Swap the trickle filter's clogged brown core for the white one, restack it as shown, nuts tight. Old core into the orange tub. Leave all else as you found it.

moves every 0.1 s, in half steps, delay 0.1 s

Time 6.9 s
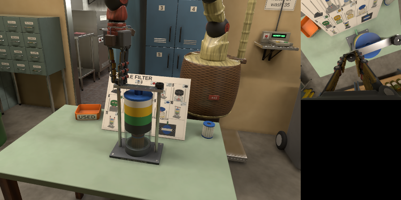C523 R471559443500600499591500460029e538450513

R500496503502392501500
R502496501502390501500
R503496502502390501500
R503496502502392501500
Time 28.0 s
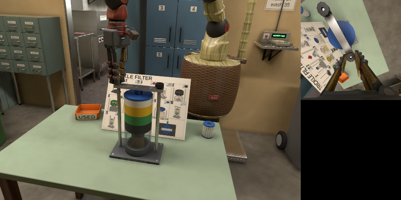C523 R471558442499600500450499413028e539450514

R502496504501392498500
R502496504500392500500
R502496504500390500500
R500496503503390500500
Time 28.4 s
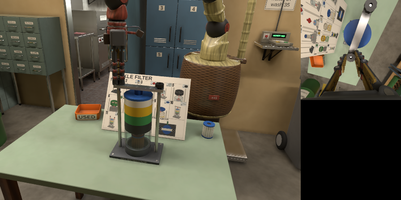C523 R471558442500600499530499404028e539450514

R500496503502390501500
R500496503502390501500
R500496503502392501500
R500496503502392501500
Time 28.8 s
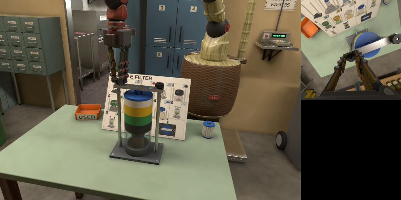C523 R471558442500600500591500458028e539450514

R500496503502390501500
R500496503502390501500
R500496503502390501500
R499496502500390500500
